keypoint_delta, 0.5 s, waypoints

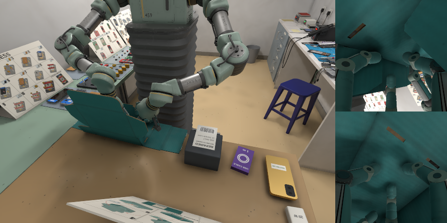R -256 538 613, -1 100 -1, 25 1 97, 41, tips 0 -29 147, 26 15 146, -23 14 146. L -149 516 626, -48 79 38, -50 10 -86, 43, tips 0 30 147, 25 -13 146, -26 -15 146. Base. Camera 555, -3 61 79, 100 4 0

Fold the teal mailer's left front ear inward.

R500509503501500495505499507t500499500i501507502m496501501 L487486494554535451541536467t500499500i501498501m500500500 B500500500
